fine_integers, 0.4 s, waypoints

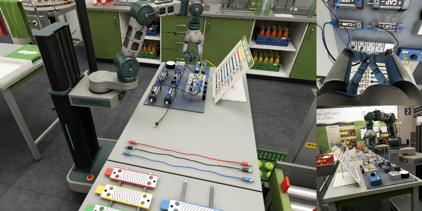R 557 160 1063, 0 -6 -100, 72 69 -4, 10, tips 0 -20 156, 11 0 152, 0 10 152, -17 0 155. Base. Camera 572 -1043 1584, -14 80 -59, 99 17 -1
55743,16019,106262,12259,28690,-870,1048,0,-1957,15580,1072,0,15176,0,991,15161,-1675,0,15488,0,0,0

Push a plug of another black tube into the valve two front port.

56941,17946,101597,6223,28337,-4516,0,0,-990,15112,530,0,14873,0,543,14887,-406,0,14822,0,-1,-2
